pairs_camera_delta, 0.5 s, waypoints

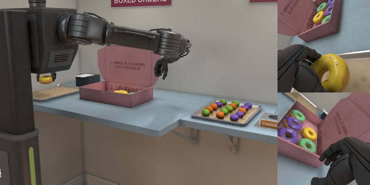R 108 -82 1540, -10 93 35, -61 -34 72, 34, tips 13 16 104, 18 63 106, 3 63 105, -11 63 102, -23 65 92. L -522 -72 1756, -1 98 22, -100 2 -10, 70, tips 13 3 104, 17 -81 105, 4 -79 105, -11 -76 102, -23 -75 92. Base. Camera 1262, 0 -98 -22

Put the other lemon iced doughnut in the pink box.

R: position x=+0 y=+0 z=+0 grip=-1 thumb thumb_x=+0 thumb_y=-1 thumb_z=+0 index index_x=-1 index_y=+1 index_z=+0 middle middle_x=+0 middle_y=+0 middle_z=+0 ring ring_x=+0 ring_y=-1 ring_z=+0 little little_x=+0 little_y=+0 little_z=+0 | L: position x=+141 y=-8 z=-17 rotation rx=+0.0 ry=+0.8 rz=-0.5 grip=-15 thumb thumb_x=+0 thumb_y=-5 thumb_z=+1 index index_x=+0 index_y=+3 index_z=+1 middle middle_x=+0 middle_y=+1 middle_z=+0 ring ring_x=+0 ring_y=+1 ring_z=+0 little little_x=+0 little_y=-1 little_z=+0 | base forward=+0 left=+0 turn_left=+0.0
